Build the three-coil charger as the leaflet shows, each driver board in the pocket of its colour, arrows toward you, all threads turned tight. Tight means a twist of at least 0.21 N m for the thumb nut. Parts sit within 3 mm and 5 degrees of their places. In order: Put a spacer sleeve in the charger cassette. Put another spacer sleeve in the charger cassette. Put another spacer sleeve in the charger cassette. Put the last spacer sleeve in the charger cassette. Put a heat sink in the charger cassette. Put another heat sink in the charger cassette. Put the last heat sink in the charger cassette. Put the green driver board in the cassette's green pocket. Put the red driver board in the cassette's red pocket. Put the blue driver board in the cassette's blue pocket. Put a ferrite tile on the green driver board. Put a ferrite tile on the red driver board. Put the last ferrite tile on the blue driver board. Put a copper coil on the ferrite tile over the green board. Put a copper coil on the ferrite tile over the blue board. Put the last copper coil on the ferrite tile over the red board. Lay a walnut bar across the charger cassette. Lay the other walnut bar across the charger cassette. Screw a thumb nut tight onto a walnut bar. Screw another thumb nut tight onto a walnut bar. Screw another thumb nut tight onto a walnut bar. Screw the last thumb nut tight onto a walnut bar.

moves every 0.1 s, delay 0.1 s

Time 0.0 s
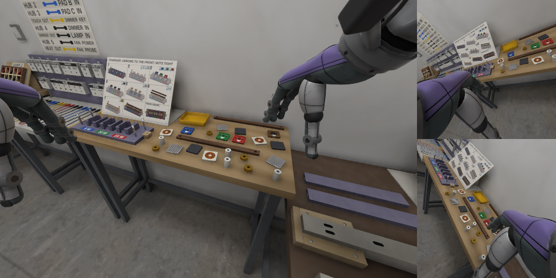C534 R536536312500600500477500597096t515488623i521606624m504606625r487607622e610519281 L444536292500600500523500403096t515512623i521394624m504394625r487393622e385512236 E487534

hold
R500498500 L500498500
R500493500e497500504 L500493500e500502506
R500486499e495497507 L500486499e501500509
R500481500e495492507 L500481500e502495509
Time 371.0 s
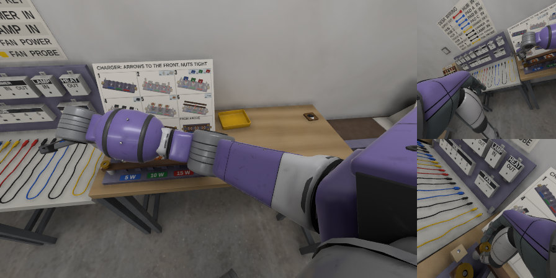C549 R416608334499600500458500591018t511530624i523560624m507565625r490543556e501570304 L404532217500600500553500415096t515512623i521394624m504394625r487393622e417530139 E468549

R503500502500508500500
R503500503500508500500t511530488m499483493e497493502
R503500502499507499500
R503500502500507499500e496493501
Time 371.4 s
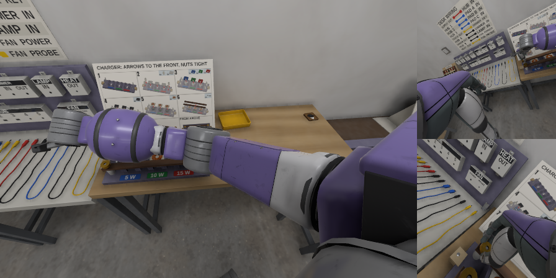C549 R416608334499600500468500595018t511530624i523560624m507565625r490543556e499567304 L404532218500600500553500415096t515512623i521394624m504394625r487393622e417530138 E468549

R503500502500508499500t512530488i498489496m498482492
R503500502500508500500e496494501
R503500502500508500500
R501500500500500500500t513530488
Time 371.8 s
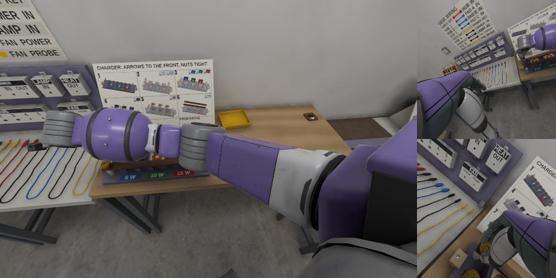C549 R416608334499600500478500598018t511530624i523559624m506565625r490543556e497565304 L404532218500600500553500415096t515512623i521394624m504394625r487393622e417530138 E468549

hold
Rt514530488
hold
hold
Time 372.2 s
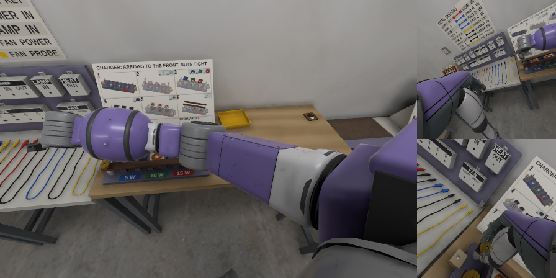C549 R415608334499600500476499597018t514530624i523559624m506566625r490543556e498565304 L404532218500600500553500415096t515512623i521394624m504394625r487393622e417530138 E468549

Rt511529488i498490496m499483492
R501499500t506514496i499495499m500491497
Rt499500500i500501500m501500500
R500498500t500499500m500501500e500494504
R501496500t500498500i500501500m499501500e500491506
R501489501t501498500i500502500m499501500e500488507
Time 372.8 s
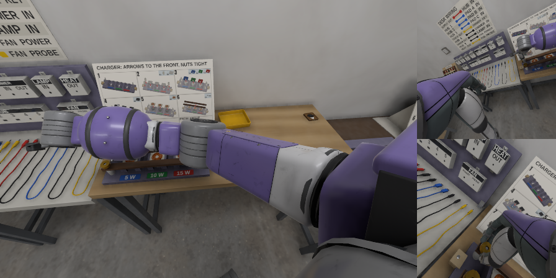C549 R416607334499600501476499597023t513527624i524562625m506568626r490543556e498563306 L404532217500600500553500415096t515512623i521394624m504394625r487393622e417530138 E468549

R500479500t501497500i500503500m500503500e500483510
R500467497t501492500i500510500m500508500r500498504e500473514
R500459494t501490500i500513501m500510500r500497506e499466515
R501461482m500506500r500497507e498473509
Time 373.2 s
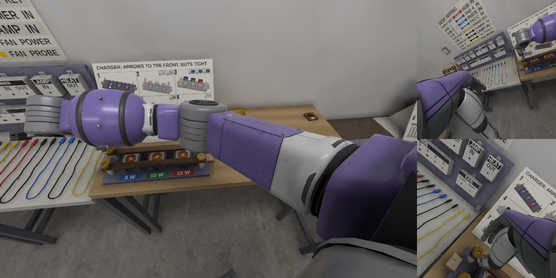C549 R416594333499600501477499597038t514520624i524571625m506575626r490541559e498552311 L404532217500600500553500415096t515512623i521394624m504394625r487393622e417530138 E468549

R503467468t501496500r500499506e497484503
R503476458t501499500e494484500
R503484454r500501502e493479500
R503488458i500501500r500501501e492476499
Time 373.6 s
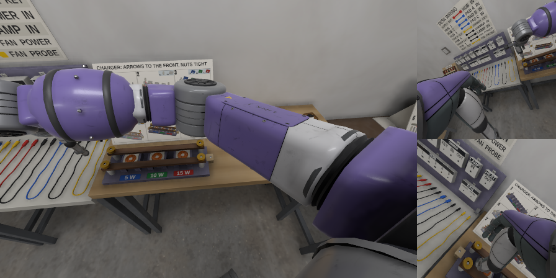C549 R417583316499600501477499597045t515517624i524576626m506578626r490540565e496544312 L404532218500600500553500415096t515512623i521394624m504394625r487393622e417530138 E468549

R503491467e493479498
R502495481r500500501e495487498
hold
hold
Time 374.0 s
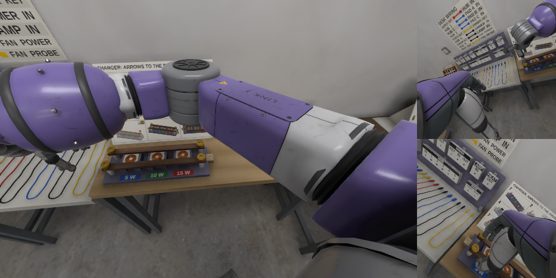C549 R418581307499600501477499597046t515517624i524577626m506578626r490540566e494538312 L404532218500600500553500415096t515512623i521394624m504394625r487393622e417530138 E468549

hold
hold
hold
hold
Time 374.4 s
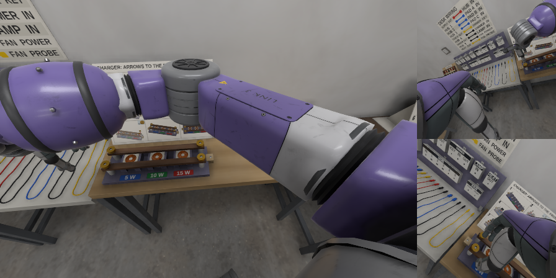C549 R418581307499600500477500597046t515517624i524577626m506578626r490540566e494538312 L404532218500600500553500415096t515512623i521394624m504394625r487393622e417530138 E468549

hold
hold
hold
hold
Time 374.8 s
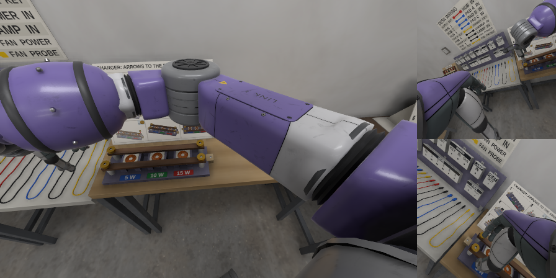C549 R418581307499600500477500597046t515517624i524577626m506578626r490540566e494538312 L404532218500600500553500415096t515512623i521394624m504394625r487393622e417530138 E468549

done
